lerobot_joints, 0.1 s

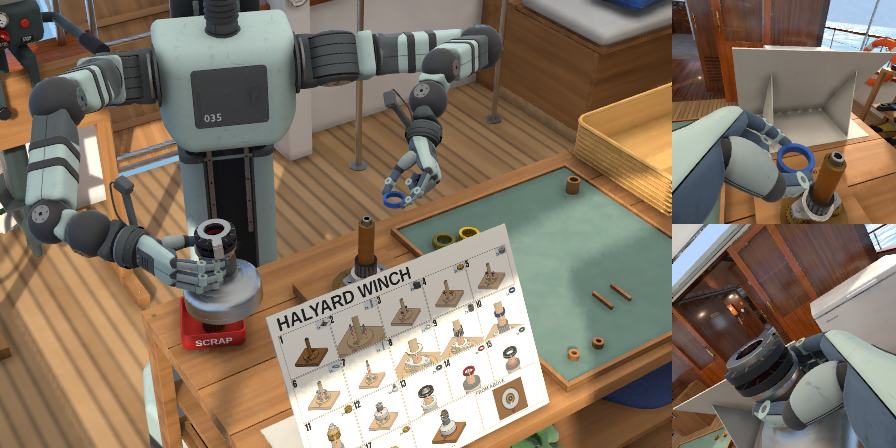R joints 116 18 8 58 -62 -3 53, 676 -80 288, -4 100 -7, 100 4 0, 44, tips 12 11 104, 17 67 105, 3 68 105, -11 69 102. L joints 127 91 71 135 46 12 -3, 469 245 205, 34 -73 -60, -91 -42 0, 21, tips 14 -16 104, 13 -62 105, 6 -38 52, -8 -36 47. Torso joints 696. Base. Camera 1838 -141 1172, -79 16 -59, 20 98 0
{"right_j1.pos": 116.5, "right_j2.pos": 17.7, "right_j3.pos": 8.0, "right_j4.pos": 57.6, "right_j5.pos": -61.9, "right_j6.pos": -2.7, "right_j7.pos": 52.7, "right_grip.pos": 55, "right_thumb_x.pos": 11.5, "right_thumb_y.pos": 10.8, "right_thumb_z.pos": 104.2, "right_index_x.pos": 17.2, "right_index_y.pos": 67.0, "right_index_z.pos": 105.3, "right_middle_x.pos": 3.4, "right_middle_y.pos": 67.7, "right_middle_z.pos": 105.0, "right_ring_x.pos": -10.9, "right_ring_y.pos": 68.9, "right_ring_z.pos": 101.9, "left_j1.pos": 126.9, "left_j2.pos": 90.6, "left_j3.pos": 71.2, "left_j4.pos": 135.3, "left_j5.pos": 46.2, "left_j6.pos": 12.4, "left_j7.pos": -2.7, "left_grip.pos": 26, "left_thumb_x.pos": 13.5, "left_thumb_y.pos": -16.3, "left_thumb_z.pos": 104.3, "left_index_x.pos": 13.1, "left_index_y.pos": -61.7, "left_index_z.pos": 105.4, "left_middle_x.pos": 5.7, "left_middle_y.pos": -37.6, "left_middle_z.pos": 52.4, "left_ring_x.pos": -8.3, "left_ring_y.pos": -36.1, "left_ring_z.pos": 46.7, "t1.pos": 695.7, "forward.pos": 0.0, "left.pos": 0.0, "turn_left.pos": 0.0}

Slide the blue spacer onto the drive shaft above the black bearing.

{"right_j1.pos": 116.9, "right_j2.pos": 17.7, "right_j3.pos": 7.8, "right_j4.pos": 58.1, "right_j5.pos": -62.0, "right_j6.pos": -2.6, "right_j7.pos": 52.5, "right_grip.pos": 36, "right_thumb_x.pos": 14.3, "right_thumb_y.pos": 48.8, "right_thumb_z.pos": 92.3, "right_index_x.pos": 16.7, "right_index_y.pos": 45.4, "right_index_z.pos": 100.4, "right_middle_x.pos": 4.7, "right_middle_y.pos": 54.6, "right_middle_z.pos": 101.9, "right_ring_x.pos": -9.9, "right_ring_y.pos": 63.0, "right_ring_z.pos": 101.6, "left_j1.pos": 126.5, "left_j2.pos": 87.7, "left_j3.pos": 70.4, "left_j4.pos": 135.9, "left_j5.pos": 45.1, "left_j6.pos": 15.0, "left_j7.pos": -0.3, "left_grip.pos": 7, "left_thumb_x.pos": 13.5, "left_thumb_y.pos": -23.4, "left_thumb_z.pos": 103.3, "left_index_x.pos": 13.1, "left_index_y.pos": -54.2, "left_index_z.pos": 104.4, "left_middle_x.pos": 5.7, "left_middle_y.pos": -37.6, "left_middle_z.pos": 53.4, "left_ring_x.pos": -8.3, "left_ring_y.pos": -35.5, "left_ring_z.pos": 47.2, "t1.pos": 695.8, "forward.pos": 0.0, "left.pos": 0.0, "turn_left.pos": 0.0}
